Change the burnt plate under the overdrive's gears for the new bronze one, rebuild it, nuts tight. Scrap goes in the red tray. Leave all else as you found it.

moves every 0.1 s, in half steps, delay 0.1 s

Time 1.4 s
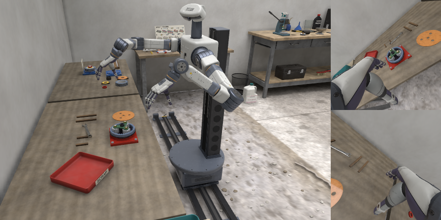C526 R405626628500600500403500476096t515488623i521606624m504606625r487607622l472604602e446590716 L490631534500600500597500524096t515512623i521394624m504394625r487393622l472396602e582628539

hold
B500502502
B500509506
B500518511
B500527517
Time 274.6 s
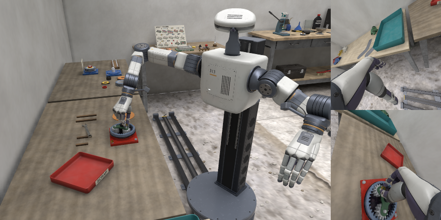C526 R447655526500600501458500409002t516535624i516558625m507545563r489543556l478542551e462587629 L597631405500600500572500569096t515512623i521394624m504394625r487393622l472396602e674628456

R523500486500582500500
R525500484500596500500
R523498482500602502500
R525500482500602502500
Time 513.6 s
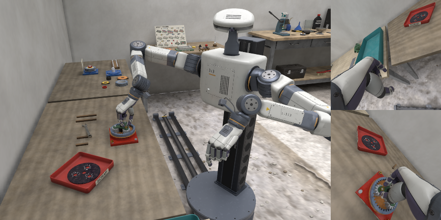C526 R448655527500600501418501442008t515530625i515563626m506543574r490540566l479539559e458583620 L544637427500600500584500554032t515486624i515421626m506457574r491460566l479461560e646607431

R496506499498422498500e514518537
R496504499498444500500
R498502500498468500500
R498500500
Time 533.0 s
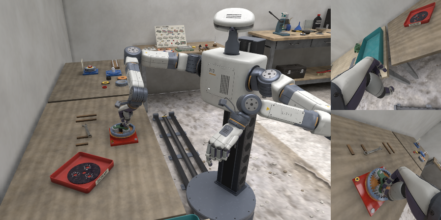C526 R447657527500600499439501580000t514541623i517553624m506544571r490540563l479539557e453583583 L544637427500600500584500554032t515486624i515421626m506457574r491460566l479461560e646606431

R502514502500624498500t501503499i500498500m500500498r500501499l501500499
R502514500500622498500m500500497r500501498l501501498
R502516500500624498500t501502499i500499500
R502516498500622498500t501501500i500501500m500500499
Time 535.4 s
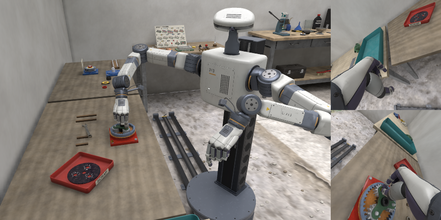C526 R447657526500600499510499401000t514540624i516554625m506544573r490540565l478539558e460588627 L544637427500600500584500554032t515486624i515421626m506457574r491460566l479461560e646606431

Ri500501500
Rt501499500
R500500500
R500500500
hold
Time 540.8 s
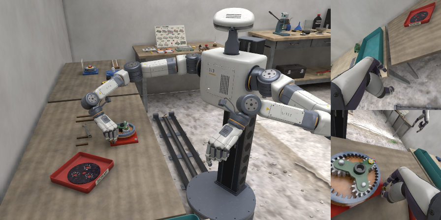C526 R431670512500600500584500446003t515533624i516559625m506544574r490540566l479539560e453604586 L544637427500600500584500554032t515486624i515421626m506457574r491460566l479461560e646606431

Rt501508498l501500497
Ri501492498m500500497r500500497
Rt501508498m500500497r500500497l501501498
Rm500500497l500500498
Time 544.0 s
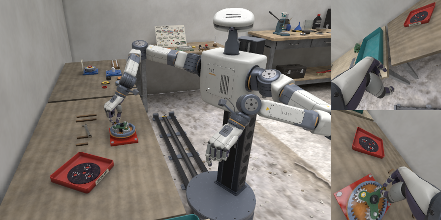C526 R433653529500600501427501432002t515534624i516558626m507545563r490543556l478542551e460582624 L544637427500600500584500554032t515486624i515421626m506457574r491460566l479461560e646606431

R497510508498444500500
R497514504500466500500
R500512502500486500500
R500504500500496500500
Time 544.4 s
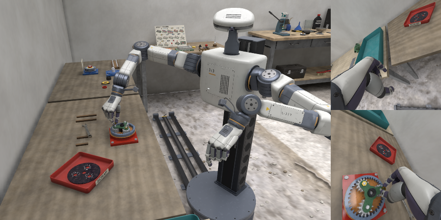C526 R432655531500600500454500411002t515534624i516558626m507545563r490543556l478542551e462585630 L544637427500600500584500554032t515486624i515421626m506457574r491460566l479461560e646606431

hold
hold
R500504500
R500510500t501509497i501491497
R500512500
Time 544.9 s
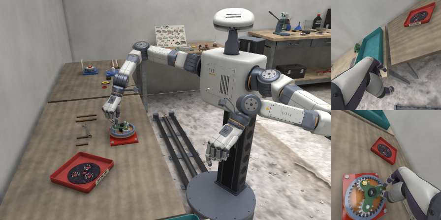C526 R432656531500600500455500411002t515534624i516558626m507545563r490543556l478542551e462585630 L544637427500600500584500554032t515486624i515421626m506457574r491460566l479461560e646606431

R500510500500504500500
R498506500500522500500
R498504500500546500500e495506491
R498504500502572500500e490522486
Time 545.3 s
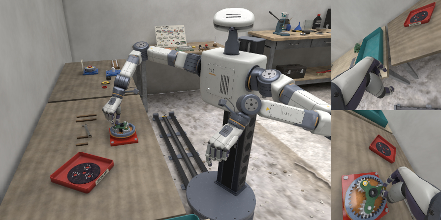C526 R432657531500600500447500415002t515534624i516557625m507545563r490543556l478542551e462585629 L544637427500600500584500554032t515486624i515421626m506457574r491460566l479461560e646606431

R498504500502590500500
R498504500500602500500
R498502500500614500500
R500502502502620500500
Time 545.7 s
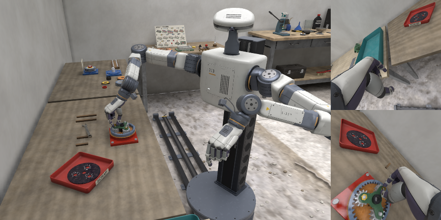C526 R432658531501600500408500462002t515534624i516557625m507545563r490543556l478542551e459588623 L544637427500600500584500554032t515486624i515421626m506457574r491460566l479461560e646606431

R500504502502624500500
R500504502502624500500e479496387
R502502502502624500500
R502502502504624499500e493496397
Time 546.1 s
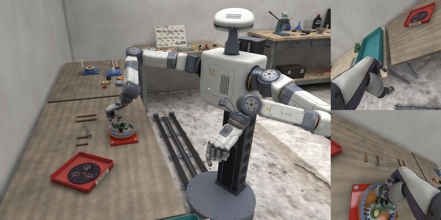C526 R432658531500600499409501542002t514533624i516557625m507545563r490543556l478542551e453588604 L544637427500600500584500554032t515486624i515421626m506457574r491460566l479461560e646606431

R502504500504624499500t503510497i501493497e501482401
R502502500502624498500e507470412
R504502501502624500500e509480424
R502500500500624500500
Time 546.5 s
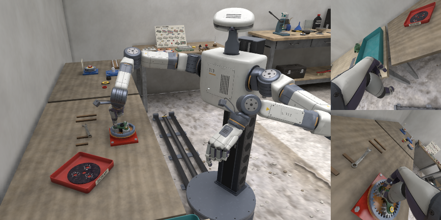C526 R432658531500600500472500596002t515534624i516557625m507545563r490543556l478542551e453585585 L544637427500600500584500554032t515486624i515421626m506457574r491460566l479461560e646606431

R502502500500624500500e502518466
R502502500500622498500
R502500498500622500500
R502502498500622500500
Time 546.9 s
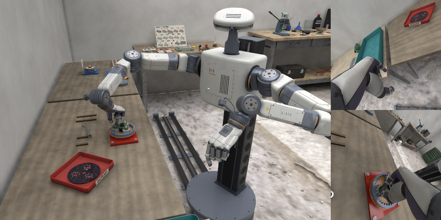C526 R433658531500600500553500585002t516534624i516557625m507545563r490543556l478542551e454587577 L544637427500600500584500554032t515486624i515421626m506457574r491460566l479461560e646605431

R500502498498622500500
R500502500498622500500
R500500498500622500500
R500500498500622500500
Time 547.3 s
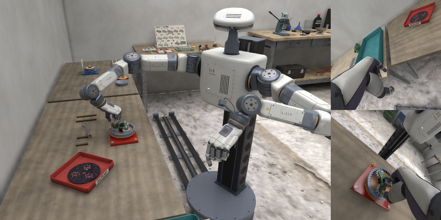C526 R433658531500600500599500516002t516534624i516557625m507545563r490543556l478542551e453591585 L544637427500600500584500554032t515486624i515421626m506457574r491460566l479461560e646605431

R500500498500622500500
R500500500498622500500
R500500500498622500500
R498500500500618500500
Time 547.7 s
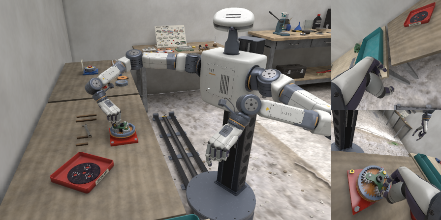C526 R432658531500600501578500438002t516534624i516557625m507545563r490543556l478542551e453592605 L544637427500600500584500554032t515486624i515421626m506457574r491460566l479461560e646605431

R498500500500610500500e529480590
R498502500500602502500
R500500500498586502500
R500500500498566500500
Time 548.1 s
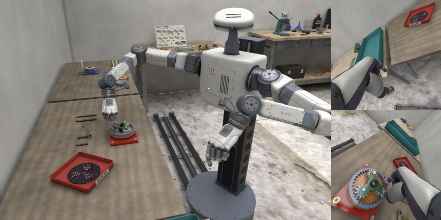C526 R432658531500600501517501401002t516534624i516557625m507545563r490543556l478542551e458589623 L544637427500600500584500554032t515486624i515421626m506457574r491460566l479461560e646606431

R498500500498538500500
hold
hold
hold
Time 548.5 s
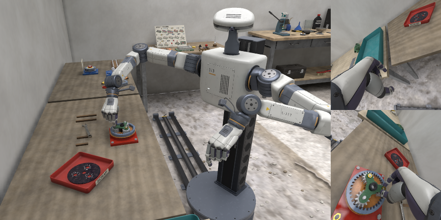C526 R432658531500600500494500400002t516534624i516557625m507545563r490543556l478542551e461588628 L544637427500600500584500554032t515486624i515421626m506457574r491460566l479461560e646606431

hold
hold
Rt500510497i501492498
R498502500
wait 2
R498498500t500507498i501494498
R498494500502498500500t500502500i500498500
R498492500502478500500t500499500i500501500
R500492500500452500500t500497500i500502500
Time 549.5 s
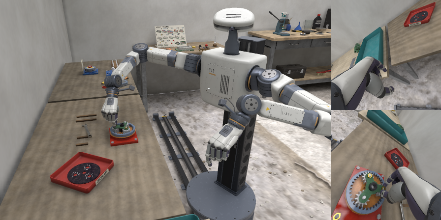C526 R432657531500600500494500400003t516534624i516558626m507545563r490543556l478542551e461587628 L544637427500600500584500554032t515486624i515421626m506457574r491460566l479461560e646606431

R500494500500420500500e482524462
R500494500500398498500t500499500
R500496498500382498500t500501500
R502498498498378500500
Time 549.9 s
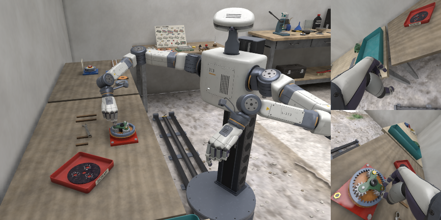C526 R432656531500600501541501409007t515531624i516560626m507545563r490543556l478542551e457591620 L544637427500600500584500554032t515486624i515421626m506457574r491460566l479461560e646605431

R502498498500378500500
R502498500500376500500i500502500m500498503r500498503l500498504e484494380
R500500500502376500500t500499500m500499504r500499503l500499503
R498498500502376500500i499502500m500499508r500498506l501498506
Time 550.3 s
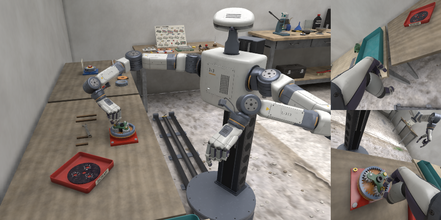C526 R432656531500600499595500468005t516532624i516560626m507545563r490543557l478541551e453593599 L544637427500600500584500554032t515486624i515421626m506457574r491460566l479461560e646605431

R500500500502376500500r500499503l500499503
R500500502502376502500m500500503l500500503e507480426
R500500502502376502500m499500502r500500502l500500502e509468447
R498496502502376502500m499500502e511450461
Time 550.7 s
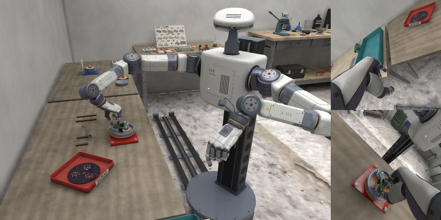C526 R432656531501600499587500549007t515531624i515563626m507543571r490541562l478540557e453591581 L544637427500600500584500554032t515486624i515421626m506457574r491460566l479461560e646606431

R498498502502376502500r500500502
R498498502502378502500m500500502r500500502l501500501
R500498502500378500500r500500502e503462521
R500498502500378500500
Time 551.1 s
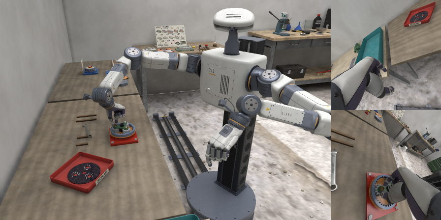C526 R432655531500600500520500598006t516531624i515563626m506543573r490541564l478540558e454583577 L544637427500600500584500554032t515486624i515421626m506457574r491460566l479461560e646606431

R500500500500378500500r500499501l500499501
R500500500500378500500
R500498500500380500500
R500498500500378500500e500504595
